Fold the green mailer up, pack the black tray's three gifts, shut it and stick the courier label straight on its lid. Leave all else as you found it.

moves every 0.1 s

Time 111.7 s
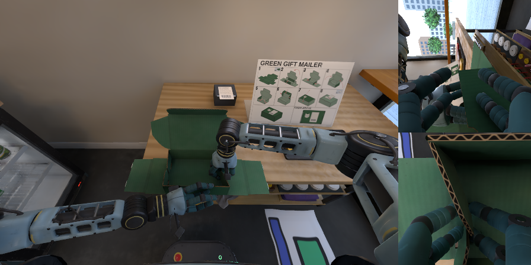C550 R521641312500599489400501502001t519495631i519512627m481506629r481492629e590572289 L507626287595517525483598496032t519524631i519476631m481476631r481524631e385590254 E500550

Rt500497500m500490495r500511496
Rt500496499m500488494r500511494
Rt500499499m500489494
Rt500502498 Lr500502501
Rt500506499m500489494
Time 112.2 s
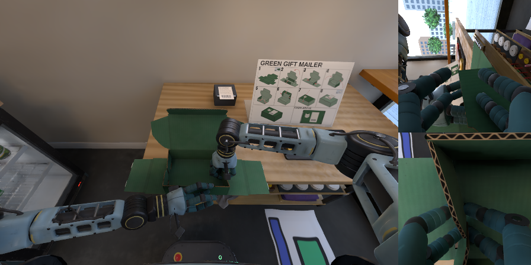C550 R521641312500599488400501502000t518490630i519506625m481506628r481492628e590572289 L507626287595517525483598496032t519524631i519476631m481476631r481524631e385590254 E500550

R501505499501500501500 L492501489500501500500t500504500i500496500m500496500r500507501
R501507499503500500500 L478502468500503500500r500508500
R500508499504500500500t500503500m500494499r500507499 L458505460499503501500r500505500
R500507499503500500500t500504500m500493499 L440509471499500503500r500500499
Rt501506499r500506501 L428512488498498505500
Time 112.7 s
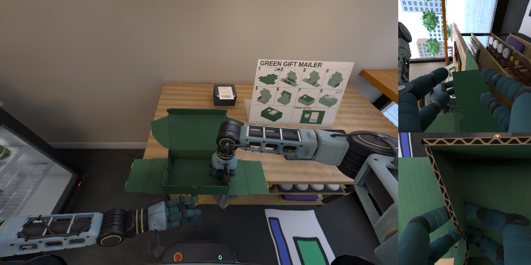C550 R520641312500600493400500502000t518491632i519506624m481507629r481492629e590572289 L491629276595520524480598496040t519528631i519472631m481472631r481529631e378578250 E500550

Rt501509498r500506500 L423514499498497506500
Rt501511496m500491497r500507499 L422515503498497507500r500499500
Rt501511494m500490495r500509497 L421515503498496507500
L421516503497496507500
L420517503497496507500
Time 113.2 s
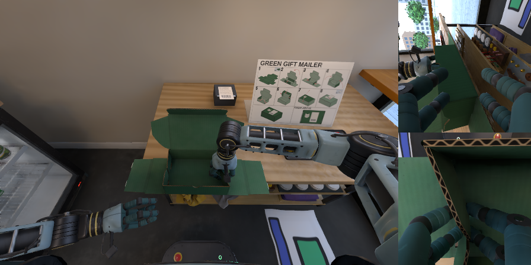C550 R521641312500600494400500503000t519494631i519508625m481507629r481492629e591572289 L457635278591530529471595491040t519528631i519472631m481472631r481528631e371559236 E500550

L423522503498497505500
L427532504
L441547507499499502500
L461562513
L481557515
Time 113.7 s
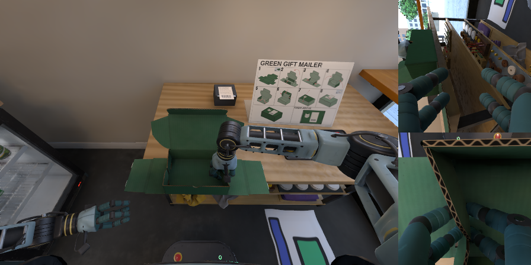C550 R521641312500600494400501503000t519494630i519508625m481506629r481492629e591572289 L432653281589534530468594489040t519528631i519472631m481472631r481528631e371561238 E500550

L494538511e508528527
L499517505e504512513
Le501502504
hold
hold
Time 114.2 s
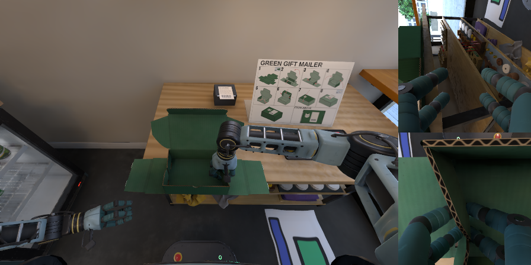C550 R521641312500600494400501503000t519494630i519508625m481506629r481492629e591572289 L431660283589535530467594489040t519528631i519472631m481472631r481528631e373568245 E500550

L501499510500500500500
L501499519
L501498527
L501496527500501500500
L500487520502504500500
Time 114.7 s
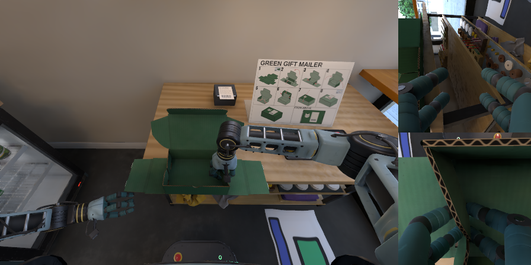C550 R521641312500600494400501503000t519494630i519508625m481506629r481492629e591572289 L431659291589534529468594489040t519528631i519472631m481472631r481528631e374569247 E500550

L500475512504509500500
L499467507505514501500
L499463506506518501500
L501462506506521502500m500499500
L505461506506522502500
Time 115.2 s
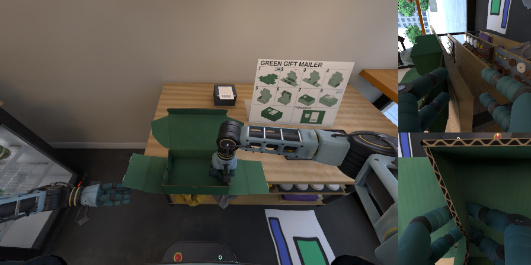C550 R521641312500600494400501503000t519494630i519508625m481506629r481492629e591572289 L431644294593534511465594505040t519528631i519472631m481473631r481528631e372564245 E500550

L510461510505520503500
L516461515503518503500
L522463523501512504500
L529465530499507504500
L537467533497502503500m500498500
